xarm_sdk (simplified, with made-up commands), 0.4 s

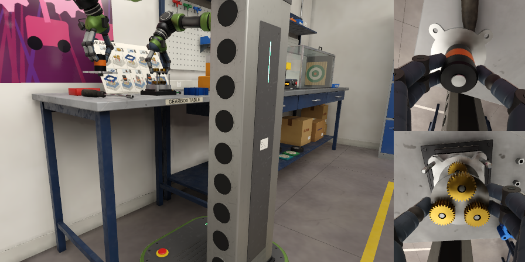R 423 -81 962, 0 0 -100, 3 -100 0, 60, tips 0 -39 145, 12 39 147, -12 38 147. L 375 225 996, 0 0 -100, 28 -96 0, 33, tips 0 26 145, 12 -23 146, -12 -24 146. Base. Camera -521 670 918, 67 -72 -20, -73 -68 1
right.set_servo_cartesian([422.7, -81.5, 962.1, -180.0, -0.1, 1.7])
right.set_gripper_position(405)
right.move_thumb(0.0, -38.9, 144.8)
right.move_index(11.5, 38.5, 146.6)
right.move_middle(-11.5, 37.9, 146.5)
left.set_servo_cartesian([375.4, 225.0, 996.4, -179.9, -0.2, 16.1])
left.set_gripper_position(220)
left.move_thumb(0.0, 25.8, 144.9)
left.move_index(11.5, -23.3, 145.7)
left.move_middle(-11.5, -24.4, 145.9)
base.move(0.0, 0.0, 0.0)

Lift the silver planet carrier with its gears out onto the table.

right.set_servo_cartesian([345.4, -88.8, 981.9, -180.0, 0.0, 1.7])
right.set_gripper_position(306)
right.move_thumb(0.0, -21.6, 141.9)
right.move_index(11.5, 23.7, 144.6)
right.move_middle(-11.5, 24.1, 144.5)
left.set_servo_cartesian([375.3, 224.8, 997.9, -179.9, -0.2, 16.1])
left.set_gripper_position(121)
left.move_thumb(0.0, -1.6, 134.7)
left.move_index(11.5, 0.3, 135.9)
left.move_middle(-11.5, -0.7, 137.0)
base.move(0.1, 0.0, 0.0)
